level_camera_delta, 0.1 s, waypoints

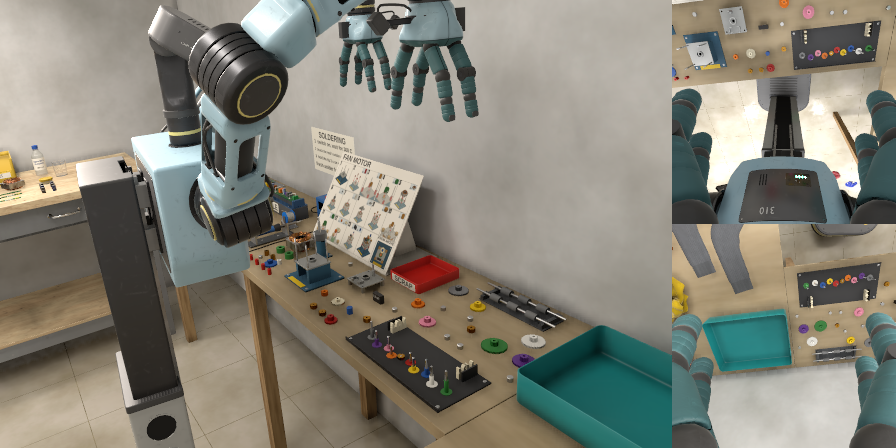R 123 137 793, 0 100 0, -43 0 90, 112, tips 19 -66 131, 19 66 131, -19 66 131, -19 -66 131. L 48 153 1210, 0 100 0, 43 0 -90, 112, tips 19 66 131, 19 -66 131, -19 -66 131, -19 66 131. Base. Camera 727, -3 36 93, 100 8 0

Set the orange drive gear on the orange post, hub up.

R499500500500500500500 L498499500500500500500 B568409509
